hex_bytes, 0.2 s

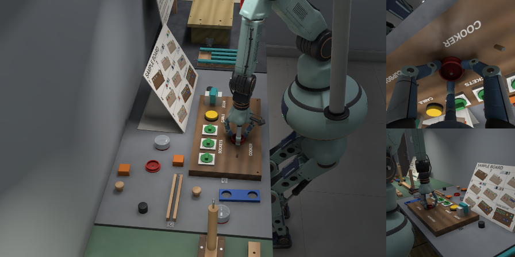R 176 1186 1360, -1 100 0, -92 -1 -40, 44, tips 0 -29 146, 27 16 146, -26 15 146. Base. Camera 1982, 0 64 77, 100 0 0

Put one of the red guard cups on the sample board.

800800800800800800CBC800800800800800800800800800800800800
